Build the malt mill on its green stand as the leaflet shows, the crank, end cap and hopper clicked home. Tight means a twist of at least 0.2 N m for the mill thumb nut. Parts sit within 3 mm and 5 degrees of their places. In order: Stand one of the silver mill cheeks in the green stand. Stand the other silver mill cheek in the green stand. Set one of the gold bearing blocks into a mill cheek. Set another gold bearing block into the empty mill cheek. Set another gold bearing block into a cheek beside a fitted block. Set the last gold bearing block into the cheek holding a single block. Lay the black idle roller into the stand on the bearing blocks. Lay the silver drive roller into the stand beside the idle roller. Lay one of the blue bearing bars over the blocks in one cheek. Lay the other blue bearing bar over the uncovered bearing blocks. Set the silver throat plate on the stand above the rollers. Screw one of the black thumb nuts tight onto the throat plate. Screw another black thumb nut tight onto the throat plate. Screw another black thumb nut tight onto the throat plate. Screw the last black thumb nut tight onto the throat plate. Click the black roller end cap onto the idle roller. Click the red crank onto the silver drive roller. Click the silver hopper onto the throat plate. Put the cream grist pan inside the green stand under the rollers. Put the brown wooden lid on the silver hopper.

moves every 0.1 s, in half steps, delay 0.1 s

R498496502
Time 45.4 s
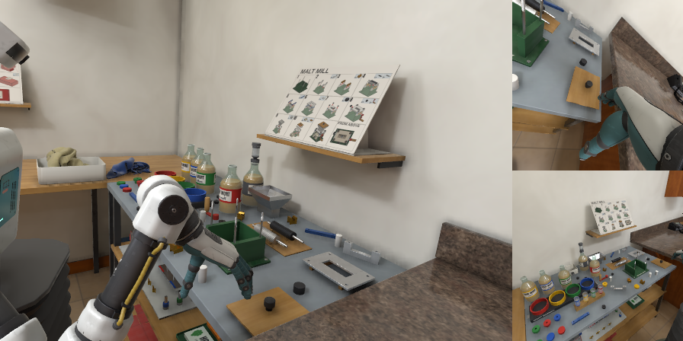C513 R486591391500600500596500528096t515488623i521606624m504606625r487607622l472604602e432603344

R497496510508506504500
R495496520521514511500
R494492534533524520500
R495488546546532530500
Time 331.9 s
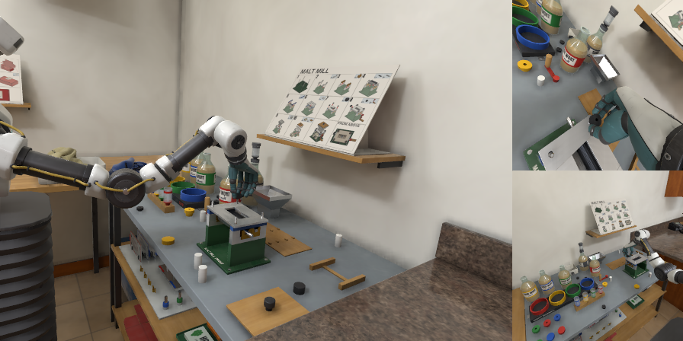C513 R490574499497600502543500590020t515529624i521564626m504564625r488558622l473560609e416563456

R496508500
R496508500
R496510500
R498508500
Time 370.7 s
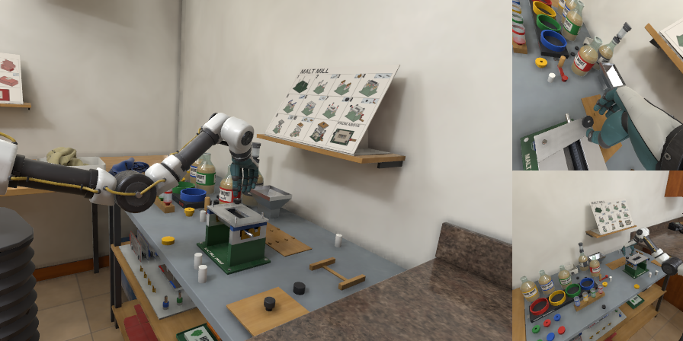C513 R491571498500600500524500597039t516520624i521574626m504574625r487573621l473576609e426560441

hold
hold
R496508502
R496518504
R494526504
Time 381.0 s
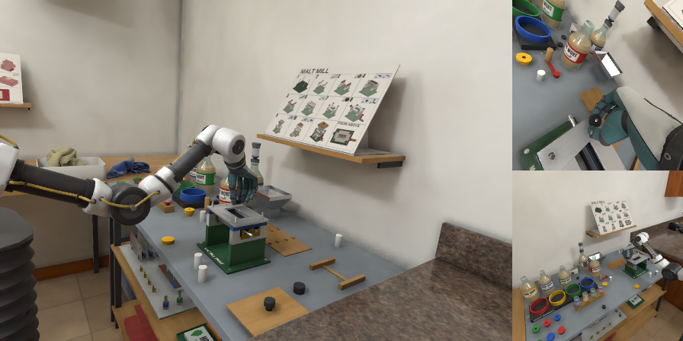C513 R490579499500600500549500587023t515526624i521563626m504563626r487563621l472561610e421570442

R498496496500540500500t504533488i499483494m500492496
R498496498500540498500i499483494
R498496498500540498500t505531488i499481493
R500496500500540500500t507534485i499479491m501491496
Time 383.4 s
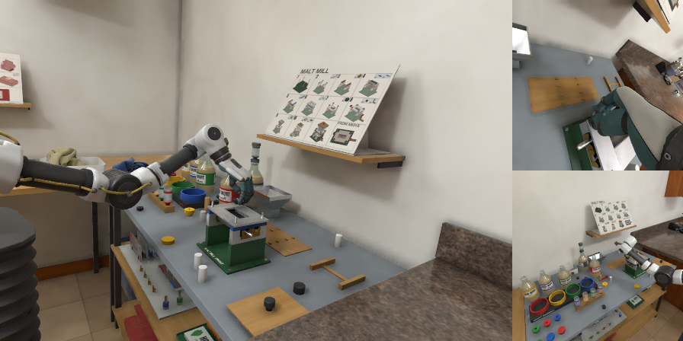C513 R492579500501600501598499478000t531560611i521554623m504561624r487558621l472560609e410564458

Rt490508497m501486495r500496500l500496500
Rt489505499i498483492m501486495r500497500l500497500
R494494498500500500500t488499503i497487494m501489496r500497500l500497500
Rt487492506i498491496m500491497
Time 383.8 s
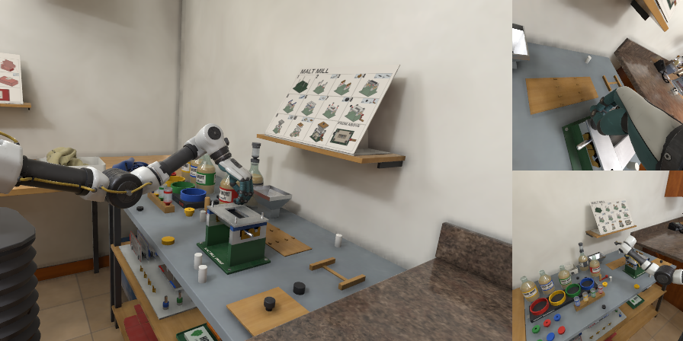C513 R492579500501600501597499477000t532560612i522554624m504560625r487553621l472555610e410563458

Rt488484509i500496498m500493498
R490494493t488477511i501502500m500496499
Rt488477510i500503500
Rt488478508i500502500
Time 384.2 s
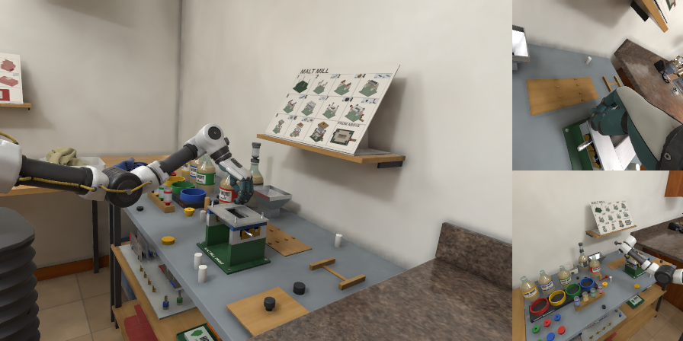C513 R492579501501600501597499477000t529553617i520555624m504561626r487551621l472553610e410563458

hold
Rt490495502i500495499m500494498
R494496498500500500500t493511494i499486495m501490495
Rt495525484i499479490m501486493
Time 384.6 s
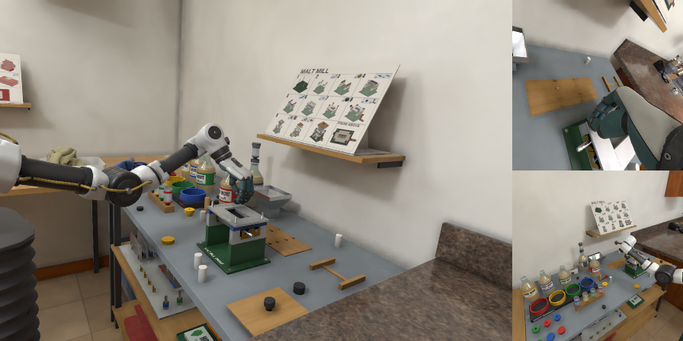C513 R493579500501600502597499476000t527546620i519556624m504559626r487551621l472553609e410562458

Rt496526483i500478490m501486493
Rt497522486
hold
Rm501489494r500499500l500499500
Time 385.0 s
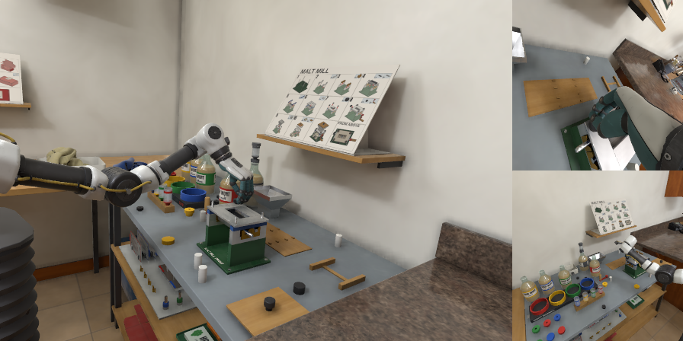C513 R493579500502600502597498476000t527550618i523555625m504556625r487551621l472553610e410562458

R496496500500500500500t495522485m501488494
Rt495521485i495479490
hold
Rt495520485i494480491r500499500
Rt497519485i492481491m500490495
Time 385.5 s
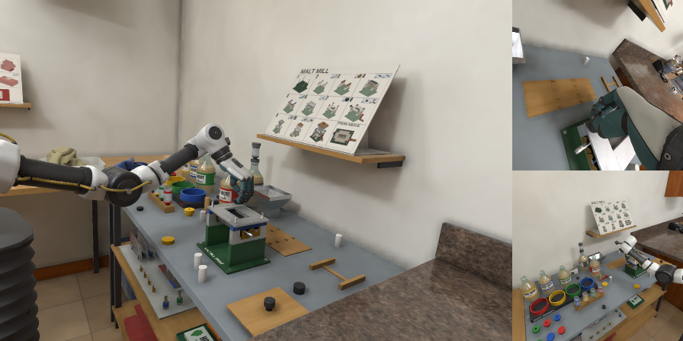C513 R493579499502600502597498475000t527550617i527555625m504554624r487550621l472552609e410562458

Rt496514489i490485493m500492496r500501500l500501500
Rt494499498i490495498m500498498r500505500l500504500
R488490503t492487503i492505502m500503500r500508500l500507500
R484482503498496502500t494479506i500507503m500504501r500508500
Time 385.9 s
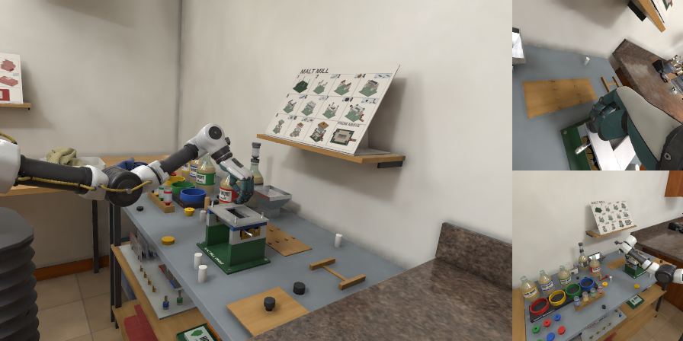C513 R493578500502600502597498475000t521550615i520557625m504555625r487552621l472554609e410562458

R484474503t495479507i500506502m500502501l500505500
R490472503t497488505i500498500m501498500r500495500l500495500
R496476500500500502500t499502501i499492498m501496499r500493500
Rt500507499i500494497m500497498r500501500l501501500
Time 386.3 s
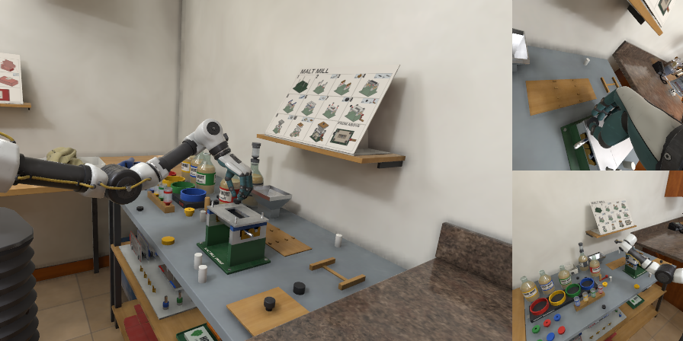C513 R491575500502600501597499477015t515530622i521562628m504558626r487557621l472559610e410561459

Rt501508499i500496498l501505500
Rt500497502i500504500m500502500
Rt499496503
R496496500t499497502
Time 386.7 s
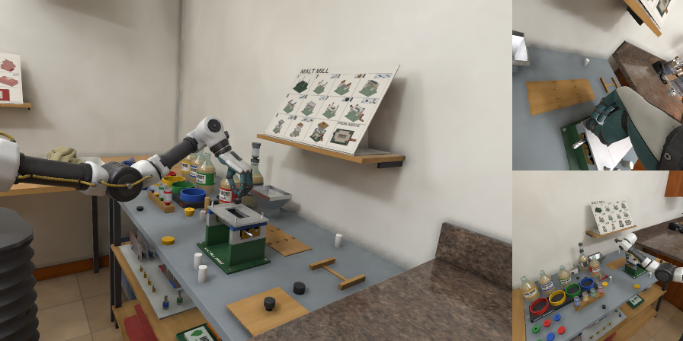C513 R492573500501600501597499477007t516535622i521557626m504556624r487558621l473560610e411559459

Rt500497501i500505500m500506501r500505500l500505500
R496496500500494500500t500487501i500515500m500515501r501510500l500511500
R496496500500486500500i500514499m500515500r501510500l501510500
R496496498500480500500r500511500l500509500
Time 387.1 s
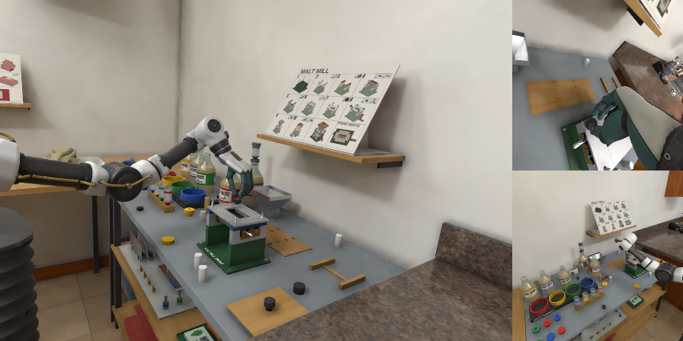C513 R491573500501600501598500478019t515530624i521564626m504563626r487563621l473565610e411560459

R496496498500478498500t500497500l500507499
R496496498500478498500
R496496498500478500500
R498496498500478500500l500501500
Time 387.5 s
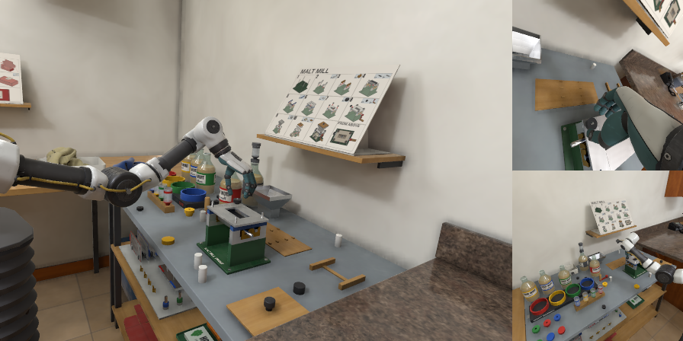C513 R491574500501600501600499494038t515520624i521574625m504573625r487574621l473575609e411564457

R498494498500478500500
R496496498500478500500
R496496500500478500500
R496496500500478500500
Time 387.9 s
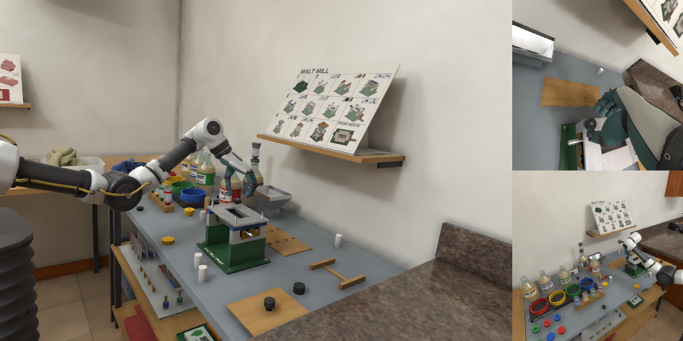C513 R491573500501600501600499509038t515520624i521574625m504574625r487574621l473576609e412566455

R496496498500478500500
R496496498500478500500
R496496498500478500500
R496496500500478500500
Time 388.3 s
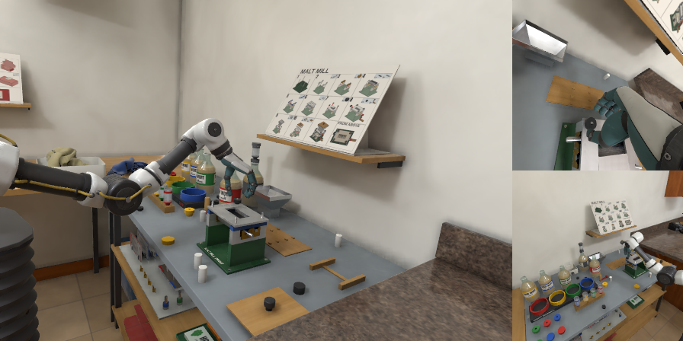C513 R491573500500600501597500524038t515520624i521574625m504574625r487574621l473576609e413567453

R496496498500480500500
R496496498500480500500
R496496498500478500500
R496496500502478500500
